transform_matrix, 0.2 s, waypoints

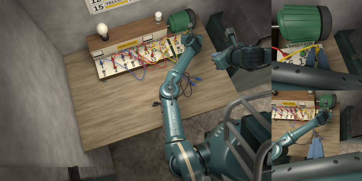R 400 -41 1260, 53 8 -84, 26 -96 8, 0. L 703 -109 948, 70 -30 -65, -38 -92 1, 11. Base. Camera 80 329 2051, 34 -3 -94, -30 -95 -8
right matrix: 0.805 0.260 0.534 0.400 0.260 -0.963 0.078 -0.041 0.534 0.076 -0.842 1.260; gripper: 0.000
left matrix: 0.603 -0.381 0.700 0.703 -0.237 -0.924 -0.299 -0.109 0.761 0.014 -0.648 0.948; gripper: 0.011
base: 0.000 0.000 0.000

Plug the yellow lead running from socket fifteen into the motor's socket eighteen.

right matrix: 0.804 0.261 0.534 0.400 0.260 -0.963 0.079 -0.041 0.535 0.075 -0.842 1.260
left matrix: 0.594 -0.390 0.703 0.711 -0.247 -0.921 -0.301 -0.114 0.765 0.005 -0.644 0.950; gripper: 0.000
